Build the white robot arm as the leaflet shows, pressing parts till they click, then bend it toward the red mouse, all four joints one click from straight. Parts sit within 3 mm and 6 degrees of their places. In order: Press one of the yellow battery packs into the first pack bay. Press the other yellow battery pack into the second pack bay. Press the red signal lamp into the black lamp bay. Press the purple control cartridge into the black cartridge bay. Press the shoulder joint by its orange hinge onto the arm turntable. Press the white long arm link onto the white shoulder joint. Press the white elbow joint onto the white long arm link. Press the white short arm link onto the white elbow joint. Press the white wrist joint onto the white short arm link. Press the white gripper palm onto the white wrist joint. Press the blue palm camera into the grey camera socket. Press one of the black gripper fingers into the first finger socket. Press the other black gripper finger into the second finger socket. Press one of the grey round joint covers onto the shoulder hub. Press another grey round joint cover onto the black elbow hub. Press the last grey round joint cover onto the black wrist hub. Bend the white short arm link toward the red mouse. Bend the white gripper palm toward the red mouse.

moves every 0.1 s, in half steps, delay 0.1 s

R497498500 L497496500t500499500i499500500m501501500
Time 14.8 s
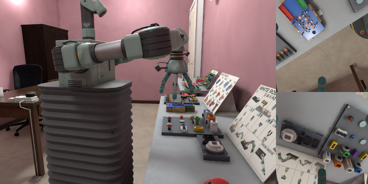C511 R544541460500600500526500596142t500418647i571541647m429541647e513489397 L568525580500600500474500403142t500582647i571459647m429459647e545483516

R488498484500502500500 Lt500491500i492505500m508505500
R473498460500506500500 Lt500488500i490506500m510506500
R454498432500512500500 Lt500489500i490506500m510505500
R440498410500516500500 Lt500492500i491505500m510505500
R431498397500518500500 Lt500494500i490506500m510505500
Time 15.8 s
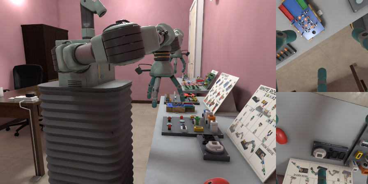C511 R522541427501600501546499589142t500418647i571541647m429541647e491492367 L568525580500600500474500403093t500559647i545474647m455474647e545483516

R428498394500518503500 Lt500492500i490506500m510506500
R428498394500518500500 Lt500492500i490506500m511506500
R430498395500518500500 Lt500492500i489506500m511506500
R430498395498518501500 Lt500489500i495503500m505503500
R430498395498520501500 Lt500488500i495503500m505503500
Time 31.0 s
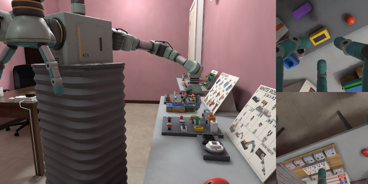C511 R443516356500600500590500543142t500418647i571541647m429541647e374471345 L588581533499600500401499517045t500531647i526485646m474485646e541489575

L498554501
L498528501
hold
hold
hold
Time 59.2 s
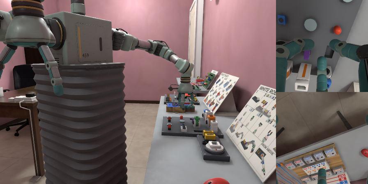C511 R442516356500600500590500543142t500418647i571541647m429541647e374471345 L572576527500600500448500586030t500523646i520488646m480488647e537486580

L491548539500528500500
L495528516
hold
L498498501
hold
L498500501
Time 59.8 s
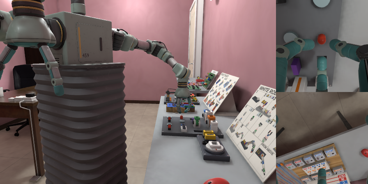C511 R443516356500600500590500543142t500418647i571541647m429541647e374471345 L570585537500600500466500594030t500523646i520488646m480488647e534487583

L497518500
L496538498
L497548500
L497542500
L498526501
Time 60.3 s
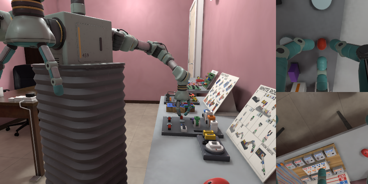C511 R442516356500600500590500543142t500418647i571541647m429541647e374471345 L570591536500600500465500594030t500523646i520488646m480488647e535489581

L497510500500500500500
hold
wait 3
L500496500
L499496498
L499496498
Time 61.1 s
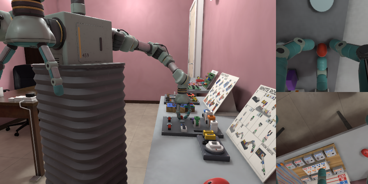C511 R442516356500600500590500543142t500418647i571541647m429541647e374471345 L570594536500600500465500594030t500523646i520488646m480488647e536491580

hold
hold
Lt500496500i497502500m504503500
Lt500488500i490506500m511506500
Li490506500
Lt500497498i495503498m506503497
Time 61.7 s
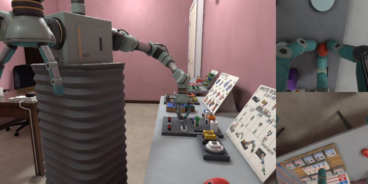C511 R442516356500600500590500543142t500418647i571541647m429541647e374471345 L570594536500600500465500594017t500516647i515491647m486492648e536491580

Lt500491494i488507492m513508491
Lt500483490i479512485m522513484
L498496501t500480489i475513483m525514482
L498486501
L497474500
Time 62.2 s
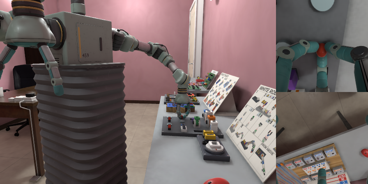C511 R442516356500600500590500543142t500418647i571541647m429541647e374471345 L570594536500600500465500594012t500514645i513493646m488493646e536491580

L499460498
L499450496
L501438474
L501432444
L503446410e534500462
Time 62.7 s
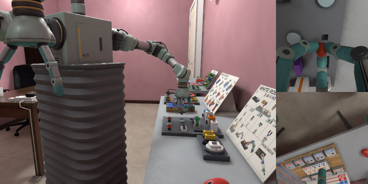C511 R442516356500600500590500543142t500418647i571541647m429541647e374471345 L570583533500600500465500594012t500513645i513493646m488493646e535488582

L504466388
L504484375
L504492372
L504496372
L504496372
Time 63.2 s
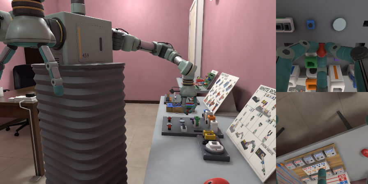C511 R443516356500600500590500543142t500418647i571541647m429541647e374471345 L571578509500600500465500594012t500513645i513493646m488493646e545491568

L503498373
L503498373
L504496372
L504496372
L506500374
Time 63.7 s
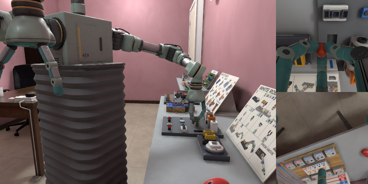C511 R442516356500600500590500543142t500418647i571541647m429541647e374471345 L573577479500600500465500594012t500513645i513493646m488493646e555496543

L504504375
L503516380
L503526393
L502540426i476514483m524515483
L500542460
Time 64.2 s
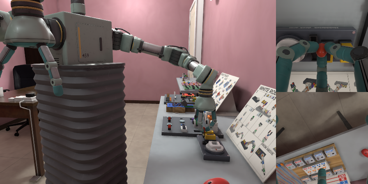C511 R442516356500600500590500543142t500418647i571541647m429541647e374471345 L574581447499600501465499594012t500513645i513493646m488493646e557500515

L500530487
hold
hold
hold
hold
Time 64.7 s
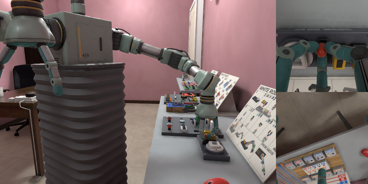C511 R442516356500600500590500543142t500418647i571541647m429541647e374471345 L574587444500600500465500594012t500513645i513493646m488493646e555505508

hold
L500498503
hold
L499498506
hold
hold
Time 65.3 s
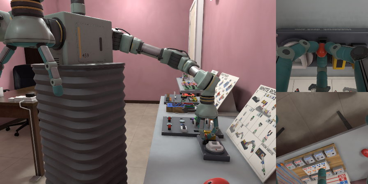C511 R442516356500600500590500543142t500418647i571541647m429541647e374471345 L574587444500600500465500594012t500513645i513493646m488493646e555505508

hold
L500500503499500498500
L501504504496500498500
L499506506
L499506506
L500504503
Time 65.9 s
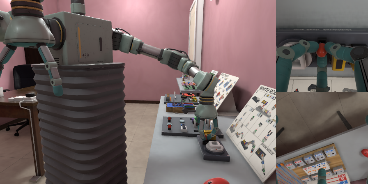C511 R442516356500600500590500543142t500418647i571541647m429541647e374471345 L574588445501600499465502594012t500513645i513493646m488493646e555505510

L500504503
L498506501
L497508502
L498508501
L500508503
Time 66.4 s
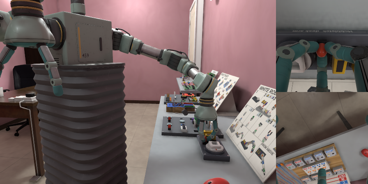C511 R442516356500600500590500543142t500418647i571541647m429541647e374471345 L574589445501600499465502594012t500513645i513493646m488493646e554507509

hold
hold
L500506503
L500510503
L500512503i476514483m523514484
L500516503
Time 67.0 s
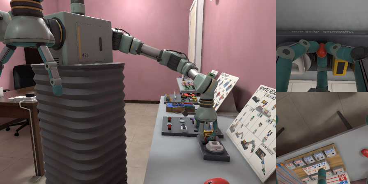C511 R442516356500600500590500543142t500418647i571541647m429541647e374471345 L574591445501600498465502594011t500513645i513493645m488494646e554507509

L500518503
L498522504
L500522503i476513484m524513483
hold
L498522504
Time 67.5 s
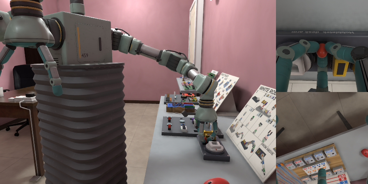C511 R442516356500600500590500543142t500418647i571541647m429541647e375471345 L574591445501600498465502594011t500514645i513494645m489494645e554508509

hold
L498514504
L498506504
L498500504
L498494504
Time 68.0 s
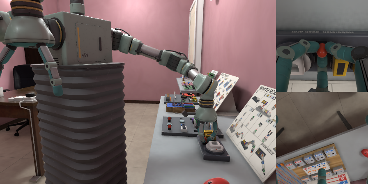C511 R442516356500600500590500543142t500418647i571541647m429541647e375471345 L574591445501600498465502594011t500514645i513494645m489494645e554508509

L498492504
hold
hold
Lt500486492i481511488m519511487
Lt500495498i493504497m507504497
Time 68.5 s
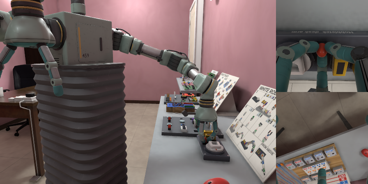C511 R442516356500600500590500543142t500418647i571541647m429541647e374471345 L574591445501600499465502594012t500514645i513493645m488494646e554507509

Lt500501500i501500500m499500500
Lt500502500i502499500m499499500
Lt500503499i502499499m498499499
Li502499499
hold
hold
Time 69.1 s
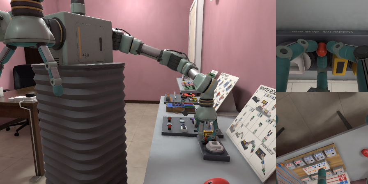C511 R442516356500600500590500543142t500418647i571541647m429541647e374471345 L574590445501600498465502594019t500518645i516491645m485492646e554507509

L500492503t500501501i501499501m497498501
L499464506500494500500t500502501i501499501
L501432512500486500500t500502501i501499501
L505408534500472500500t500502501i501499501
L510404560501462502500m499499500e520432560
L517422592501456502500
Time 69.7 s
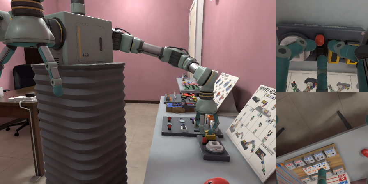C511 R442516356500600500590500543142t500418647i571541647m429541647e374471345 L575580447501600499457502590024t500520646i517490646m483490646e557501513

L518448611501456502500
L520476624501456502500
L522492626500456503500
L522506626501454502500
L522516626501454502500
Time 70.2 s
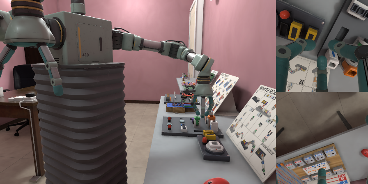C511 R442516356500600500590500543142t500418647i571541647m429541647e374471345 L579569472501600499428501570025t500521646i518490647m482490646e557491537

L520520624500456500500
L520520627500456500500
L520522624500456500500
L520526620501456502500
L517536600503460500500
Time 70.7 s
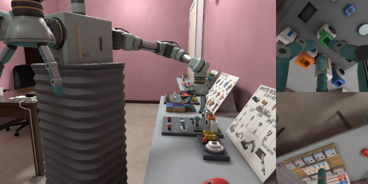C511 R442516356500600500590500543142t500418647i571541647m429541647e374471345 L585574501500600499408500539025t500521646i518490647m482490646e550490558

L512542576503466500500
L507532542502480499500
L502514519
hold
L497496500500500500500
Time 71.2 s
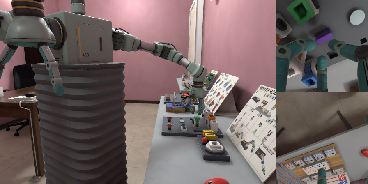C511 R442516356500600500590500543142t500418647i571541647m429541647e374471345 L588582517500600501401500517025t500521646i518490647m482490646e547492565

hold
hold
L498502501t500509500i507496500m493496500
L498508501t500514500i512493500m488493500
L497512500
L497512500i507496500m493496500
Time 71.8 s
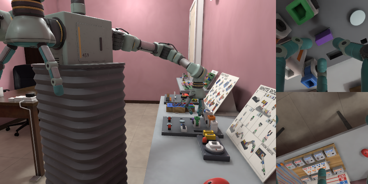C511 R442516356500600500590500543142t500418647i571541647m429541647e374471345 L587583517500600501401500517044t500531647i525485647m475485647e547492565

L497512500
L498512501t500501500
L498512501
L498512501499500498500
L497512500
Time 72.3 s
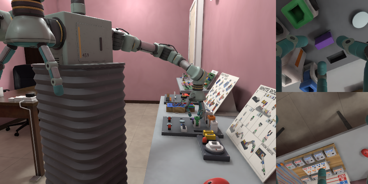C511 R442516356500600500590500543142t500418647i571541647m429541647e374471345 L587586517500600501401500517054t500535647i530483647m470483647e547494564

L497512500
L498512501
L498512501
L498512501
L497510500
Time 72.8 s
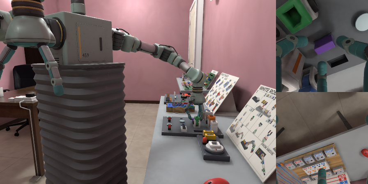C511 R442516356500600500590500543142t500418647i571541647m429541647e374471345 L587590517500600500401500517054t500535647i530483647m470483647e547495563

L498506501
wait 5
L497498500
hold
hold
Lt500495500i488507501m511506501
hold
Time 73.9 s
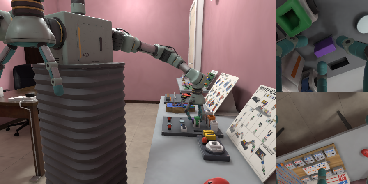C511 R442516356500600500590500543142t500418647i571541647m429541647e374471345 L587591517500600500401500517054t500535647i530483647m470483647e547496562

Li488507500m512507501
Li491505499m510506499
hold
Li496502499
L498496501
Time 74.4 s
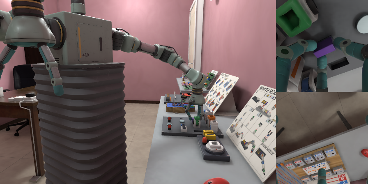C511 R442516356500600500590500543142t500418647i571541647m429541647e374471345 L587591517500600500401500517028t500530647i515491647m485491647e547496562

hold
Li498501499m502501499
Li497502499m503501499
Lm504502499
Li496502498
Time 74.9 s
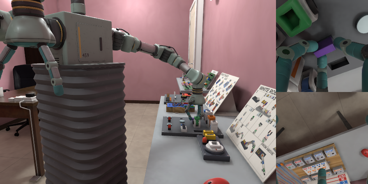C511 R442516356500600500590500543142t500418647i571541647m429541647e374471345 L587591517500600500401500517026t500530647i514492647m486492647e547496562

Lm505502498
L498492501i495501498m504501498
L498482501t500499500
L498466501i496500499m504500498
L497454500
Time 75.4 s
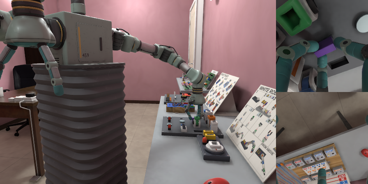C511 R442516356500600500590500543142t500418647i571541647m429541647e374471345 L587590517500600500401500517025t500531647i513493646m487493647e547496563

L498438494
L497420490
L498408471e507462500
L498408444e517464480
L499426418
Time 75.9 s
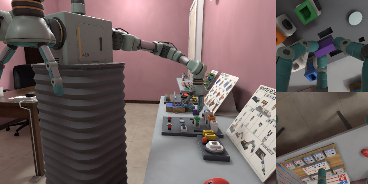C511 R442516356500600500590500543142t500418647i571541647m429541647e374471345 L587575514501600500401501517025t500530647i514492647m487492646e547489566

L499450398
L498476387
L497492382
L497506382
L497514385
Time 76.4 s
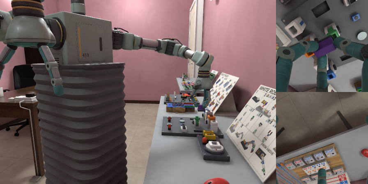C511 R442516356500600500590500543142t500418647i571541647m429541647e374471345 L587565491500600500401500517025t500530647i514492647m487492646e554487551

L497520385
L497522385
L498524384
L497526385
L497534392
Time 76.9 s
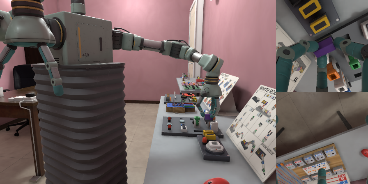C511 R442516356500600500590500543142t500418647i571541647m429541647e374471345 L587570463500600501401500517025t500530647i514492647m487492646e559491525

L497546405
L499552428
L499550458
L500536483
L499518498
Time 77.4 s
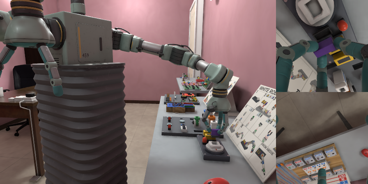C511 R442516355500600500590500543142t500418647i571541647m429541647e374471345 L587581443500600501401500517025t500530647i514492647m487492646e556500502

hold
hold
hold
hold
hold
hold
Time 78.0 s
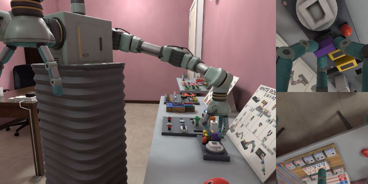C511 R442516356500600500590500543142t500418647i571541647m429541647e374471345 L587583442500600500401500517025t500530647i514492647m487492646e555501501

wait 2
L501502504498498504500
L500504507496496508500
L500506507496496508500
L499506506
L500504503
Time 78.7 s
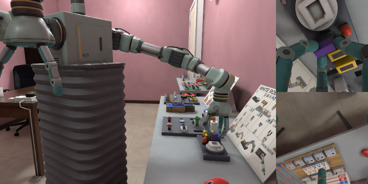C511 R442516356500600500590500543142t500418647i571541647m429541647e374471345 L587584443496600498401497515025t500530647i514492647m487492646e555502501

L498504501
L500504503
L498506504
L498506504
Li500500499m499500501
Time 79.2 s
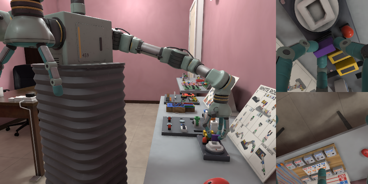C511 R442516356500600500590500543142t500418647i571541647m429541647e374471345 L587586443496600498401497515025t500530647i514492647m487492646e554503501

hold
hold
Li498501500
Li499500500
Li501500500
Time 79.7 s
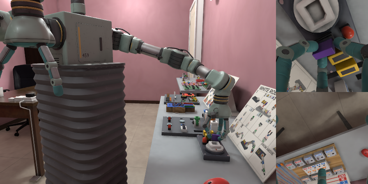C511 R442516356500600500590500543142t500418647i571541647m429541647e374471345 L587587443496600498401496515026t500530647i514492646m485492647e554504501

L498494501t500502500i502499500m499499500
L498490501501504502500t500503500i503498500m497498500
L500488500t500505500i504498500m496498500
Lt500510500i514492500m486492499
Lt500507500i514492500m486492499
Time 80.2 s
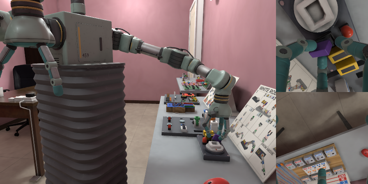C511 R442516356500600500590500543142t500418647i571541647m429541647e374471345 L587586442495600499402496517034t500534647i517490646m482490647e554503500

Lt500502499
Lt500496500
L498496504i496502500m504502500
L498492504t500496500i496502500m504502500
L498486504t500495500i496502500m504502500
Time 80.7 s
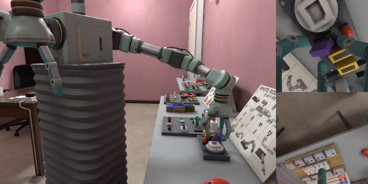C511 R442516356500600500590500543142t500418647i571541647m429541647e374471345 L587585442495600499402496517053t500536647i529484646m470483646e554503500

L500480503t500495500i496502500m504502500
L500478503t500495500i496502500m504502500
L498482504t500495500i496502500m504502500
L498488504t500495500i496502500m504502500
L498490504t500495500i496502500m504502500
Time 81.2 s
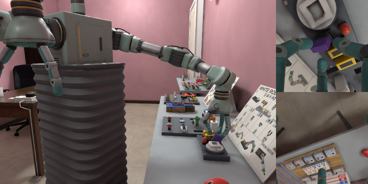C511 R442516356500600500590500543142t500418647i571541647m429541647e374471345 L587582442495600499401496517037t500528647i522487646m477487646e555501501

Lt500495500i496502500m504502500
L500492503503500500500t500495500i496502500m504502500
L500492503t500495500i496502500m504502500
L500490500t500495500i496502500m504502500
L501492502t500495500i496503500m504503500
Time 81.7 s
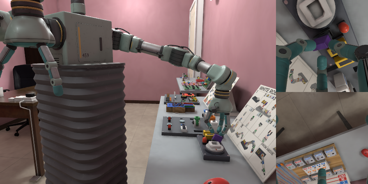C511 R442516356500600500590500543142t500418647i571541647m429541647e374471345 L587581443495600500402495517023t500520647i517490647m483490647e555500500

L501494502501500502500t500495500i496503500m504503500
L504496502t500495500i496503500m504503500
L504496502t500495500i496502500m505502500
L504498502t500495500i495502500m505502500
Lt500495500i495502500m505502500
